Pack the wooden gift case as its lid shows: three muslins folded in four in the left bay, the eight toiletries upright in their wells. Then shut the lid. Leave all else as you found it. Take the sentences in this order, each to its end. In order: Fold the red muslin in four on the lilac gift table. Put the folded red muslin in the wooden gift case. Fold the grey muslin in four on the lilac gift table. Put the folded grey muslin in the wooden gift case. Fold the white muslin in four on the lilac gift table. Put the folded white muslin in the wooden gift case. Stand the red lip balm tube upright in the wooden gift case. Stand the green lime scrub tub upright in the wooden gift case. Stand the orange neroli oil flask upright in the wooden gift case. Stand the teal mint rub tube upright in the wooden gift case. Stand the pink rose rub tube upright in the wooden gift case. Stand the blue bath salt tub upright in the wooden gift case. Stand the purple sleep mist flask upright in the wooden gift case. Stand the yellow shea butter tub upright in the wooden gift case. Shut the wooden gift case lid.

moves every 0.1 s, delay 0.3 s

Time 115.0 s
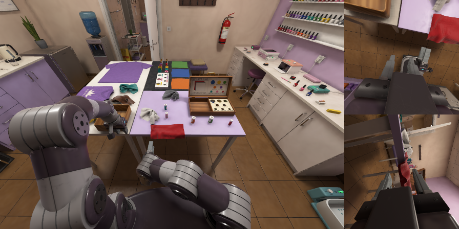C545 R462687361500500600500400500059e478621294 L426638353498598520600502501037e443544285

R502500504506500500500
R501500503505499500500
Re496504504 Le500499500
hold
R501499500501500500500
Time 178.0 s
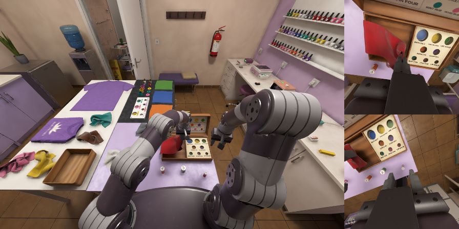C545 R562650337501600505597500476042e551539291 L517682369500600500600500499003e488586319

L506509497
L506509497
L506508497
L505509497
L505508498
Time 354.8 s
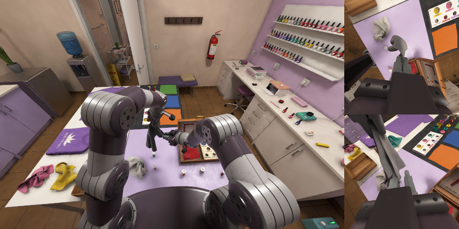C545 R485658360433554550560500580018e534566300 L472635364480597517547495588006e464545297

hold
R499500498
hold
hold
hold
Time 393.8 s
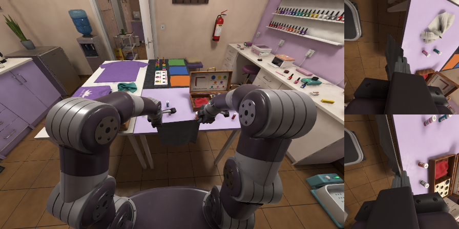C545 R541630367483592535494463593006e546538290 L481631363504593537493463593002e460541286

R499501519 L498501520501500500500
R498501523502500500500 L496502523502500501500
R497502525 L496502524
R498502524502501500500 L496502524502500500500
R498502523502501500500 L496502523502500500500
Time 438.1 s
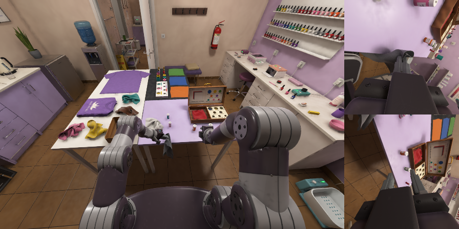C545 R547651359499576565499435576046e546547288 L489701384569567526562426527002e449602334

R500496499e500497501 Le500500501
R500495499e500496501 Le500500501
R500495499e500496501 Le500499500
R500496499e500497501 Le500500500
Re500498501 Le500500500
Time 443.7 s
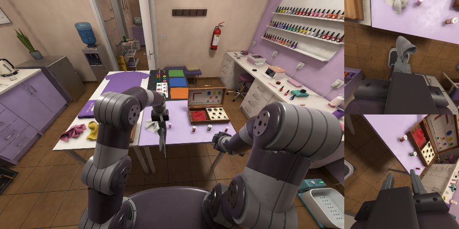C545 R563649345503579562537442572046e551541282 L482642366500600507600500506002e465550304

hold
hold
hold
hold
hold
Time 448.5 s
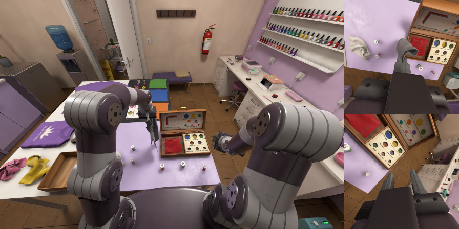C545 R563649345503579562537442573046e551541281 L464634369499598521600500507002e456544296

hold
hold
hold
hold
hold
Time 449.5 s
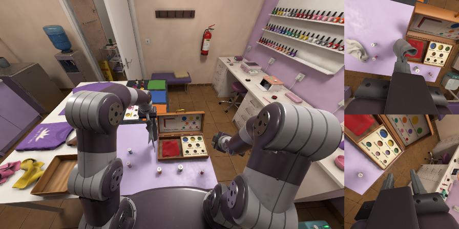C545 R563649345503579562537442572046e551541282 L464636369499598521600500507002e456545298

L499526502
L500520500
L501515499
L507511499
L515508500
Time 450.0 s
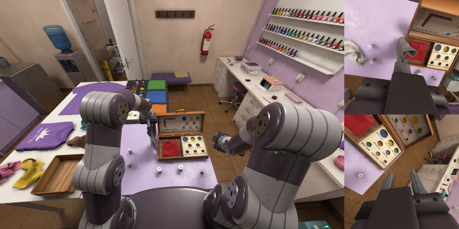C545 R563649345503579562537442572046e552541282 L464652371499598521600500507002e457551306

L520506500
L523505500
L522505500
L520505500
L520505500499501500500
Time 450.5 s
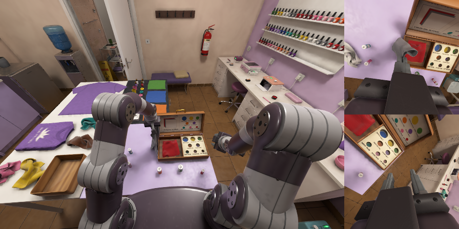C545 R563649345503579562537442572046e551541282 L472657372498598521600500507002e462554309

L520504501
L519505500
L519505500500500499500
L518505500
L517506500499500500500
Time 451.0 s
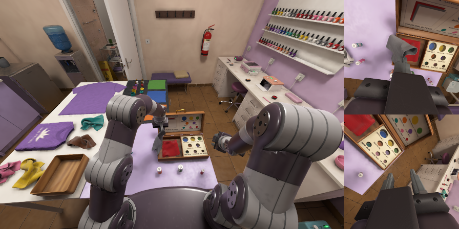C545 R563649345503579562537442572046e551541282 L483660372498598520600501506002e468558311

L517507499
L517508499
L515508499500500499500
L515509499
L514509499
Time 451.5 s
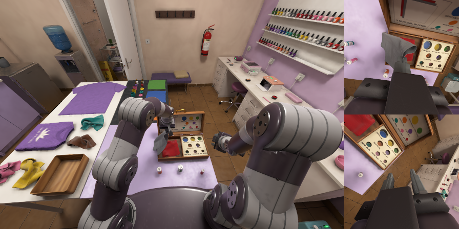C545 R563649345503579562537442572046e551541282 L493663373498598519600501507002e474563313

L513510499499500500500
L512510499
L511510499
L510511499500500499500
L509511500499500499500
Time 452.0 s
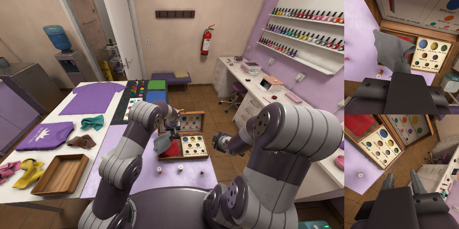C545 R563649345503579562537442572046e551541282 L501669373498598517600500507002e479568315

L508511499
L507510499
L505508499
L503505499500500500500
hold
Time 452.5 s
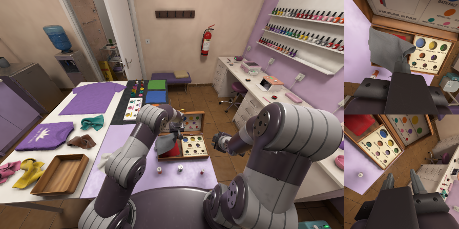C545 R563649345503579562537442572046e551541282 L507676373499599516600500507002e483574317

L499500499
hold
hold
hold
L498495499
L496490499
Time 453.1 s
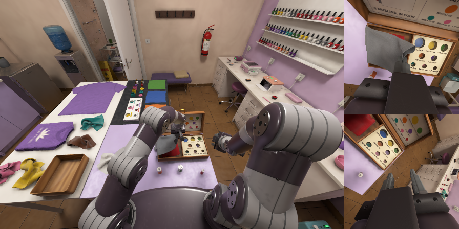C545 R563649345503579562537442572046e551541282 L508678373499599516600500507002e484575318

L492483500
L489478500
L488475499
L487474498
L487474498
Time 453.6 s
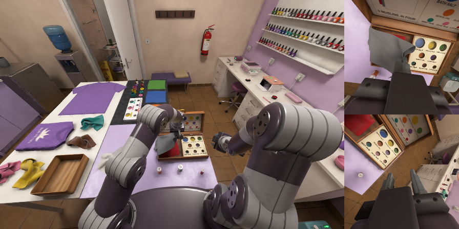C545 R563649345503579562537442572046e551541282 L504670373499599516600500507002e481571316

L487474498
L486475498
L485476497
L485476496
L484476495
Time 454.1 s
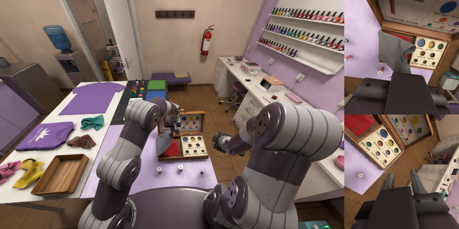C545 R563649345503579562537442572046e551541282 L498658373499599516600500507002e475561312

L484476494
L484476493
L484477493499500500500
L485479493
L489484495
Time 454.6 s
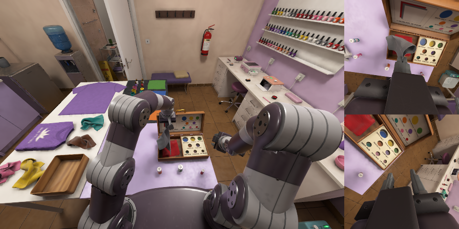C545 R563649345503579562537442572046e551541282 L489644370499599516600500507002e469553305

L492490496
hold
L499498499
hold
hold
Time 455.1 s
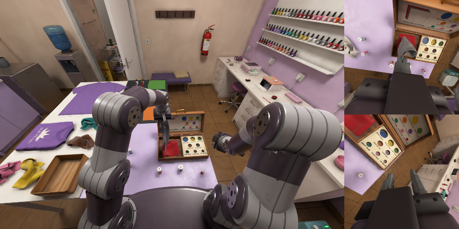C545 R563649345503579562537442572046e551541282 L485638368499599515600500507002e465549301

hold
R499496499 L499496498
R499491499e500492500 L499491499e500491500
R499485498e501485502 L499485499e500484501
R500480499e501480502 L499480499e500479501
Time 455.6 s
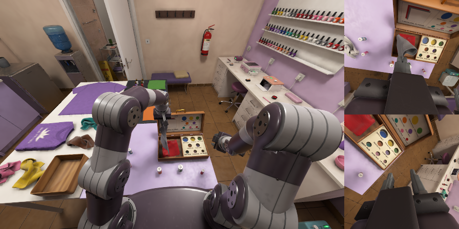C545 R563648345503579562537442572046e551541281 L485637368499599515600500507002e465549301

R500476499e500477499 L499476499e500478499
R499471499e498475495 L500471499e499477498
R499474498e499477497 L500474498e500478499
R499476499e500478499 L499477498e500478500
R499478499e500478501 L499478499e500478500
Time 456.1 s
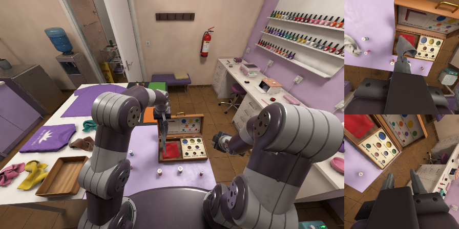C545 R563647345503579562537442572046e551541280 L485636368499599515600500507002e465550301

R500478499e501478502 L499478499e500478500
R500477499e500478500 L499477499e500478500
R499477499e500478500 L499477499e500478500
R499477498e500478500 L499477498e500478500
R499477498e500478500 L499478498e500478500
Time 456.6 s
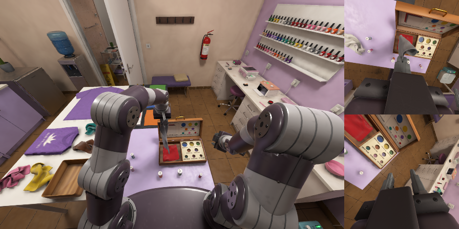C545 R563647345503579562537442572046e551541280 L485636368499599515600500507002e465550301

R499477499e500478500 L500477499e500478500
R499478499e501479502 L500478499e500478500
R500479499e501479502 L499479499e500478500
R500481499e502480503 L499481498e500479501
R499485499e502484505 L499486498e501482502
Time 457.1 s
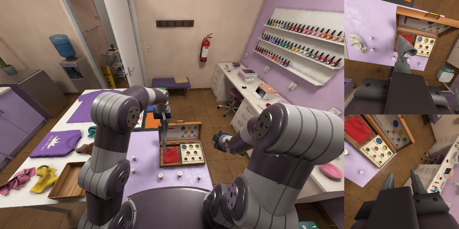C545 R563647345503579562537442572046e551541280 L485636368499599515600500507002e465550301

R499492498e501491503 L499492499e501490501
hold
hold
hold
hold
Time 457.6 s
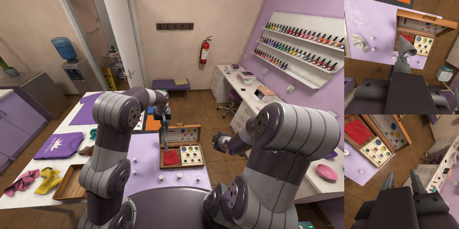C545 R563649345503579562537442573046e552541282 L485638368499599515600500507002e466549302

hold
hold
hold
hold
R495501500500500502500 L499498498501499500500
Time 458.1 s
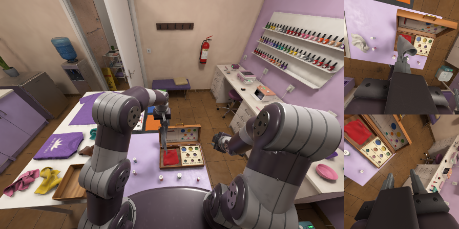C545 R563649345503579562537442572046e551541282 L485638368499599515600500507002e465549302

R491503501500500505500 L499496498501497500500
R484506502500499508500 L498494499501494499500
R478510503500499511500 L497493500501491499500
R475512504500499513500 L497493500501490499500
R474512504499499513500 L497492500502490499500
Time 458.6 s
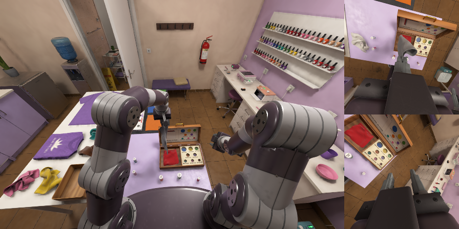C545 R559651346497579561541445573046e552542285 L484637369499599516599499511002e465548301

R474512504499499514500 L497491500502490499500
R474511504500499514500 L497492499501490500500
R474511504500499514500 L497492499501490500500
R474512505500499514497 L497492500502489499500
R473512505500499514500 L497492500502489499500
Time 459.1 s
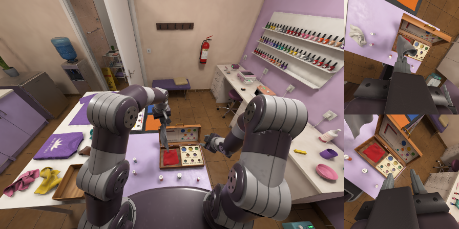C545 R545659349475576560553459574046e555547297 L483633369496598519595497532002e465547299

R474511504500499514500 L496492500501490499500
R474511504500499514500 L496492500501490499500
R474511505500499514500 L497492499502490499500
R475511504500500514500 L497492499502490499500
R475510504500500514500 L497492500501490500500
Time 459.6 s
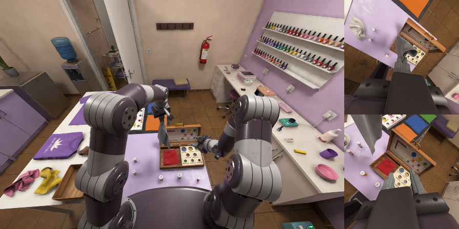C545 R532665352457569559560473575043e555557310 L482629370495598520587495549002e464546298

R475510504500499513500 L497492500501490500500
R474510504500499513500 L497493499501490499500
R475510504500499513500 L497492500502490499500
R478509504500499513500 L496492500502490499500
R484507502500500510500 L497494499501493499500
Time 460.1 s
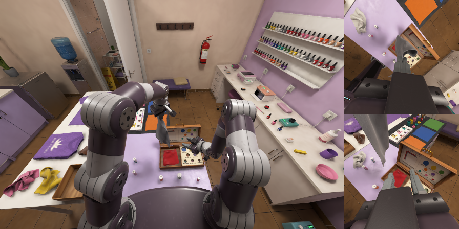C545 R517672356440555558564491576043e553570322 L480625370492597522575492566002e464545296

R489504500500500506500 L498496499501496500500
R494501500
L500498498500499500500
hold
hold
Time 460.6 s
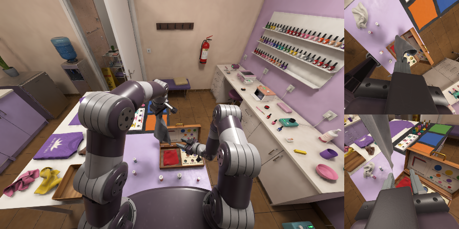C545 R511675357433547557565500576043e551579327 L479623370490597523568490573002e464545295

hold
hold
hold
hold
hold
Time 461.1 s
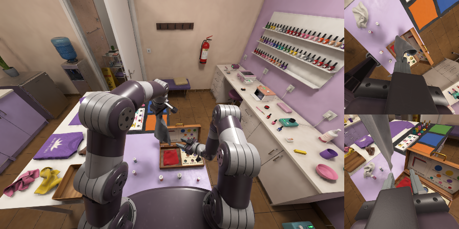C545 R511675357433547557565500576043e551579327 L480623370490597522568490573002e464545295

hold
hold
hold
hold
hold
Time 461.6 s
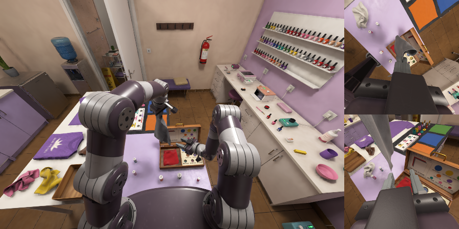C545 R511675357433547557565500576043e551579327 L480623370490597522568490573002e464545296

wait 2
R503497497499501500500 L498501498500502500500
R507495496498503499500 L496502498500504500500
R512492494497505498500 L494504498499507501500
R516489491496506498500 L493505498499510501500
R519488490496507497500 L492507498499511501500
R520487491495508497500 L491507498499511501500
R520487490495508497500 L491507499499511501500
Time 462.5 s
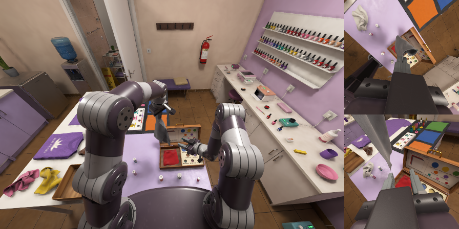C545 R516672355438551559570502572043e553574324 L478625370492597522575491566002e463544296

R520487490495508497500 L491507498498511501500
R520487490495509497500 L491508498498512501500
R520487490495509497500 L491507498499512501500
R520487490495508497500 L490507498499511501500
R521487490495508497500 L491507498499511501500
